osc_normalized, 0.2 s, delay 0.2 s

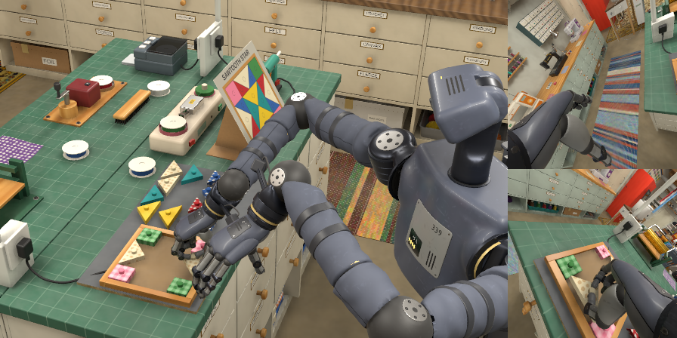R 509 -366 911, 0 0 -100, 99 -16 0, 2, tips 18 34 106, 18 58 108, 7 45 63, -10 43 56, -22 41 51. L 536 -7 1171, 0 0 -100, -100 0 0, 96, tips 15 12 123, 21 -106 124, 4 -106 125, -13 -107 122, -28 -104 102. Camera 851 926 2064, -30 -78 -56, -94 35 1

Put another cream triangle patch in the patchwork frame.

[0.002, 0.006, -0.048, 0.000, 0.000, 0.000, 1.00, 0.000, 0.000, 0.000, 0.000, 0.000, 0.000, 0.000, 0.000, 0.000, 0.000, 0.000, 0.000, 0.000, 0.000, 0.000, 0.000, 0.000, 0.000, 0.000, 0.000, 0.000, -1.00, 0.000, 0.000, 0.000, 0.000, 0.000, 0.000, 0.000, 0.000, 0.000, 0.000, 0.000, 0.000, 0.000, 0.000, 0.000]
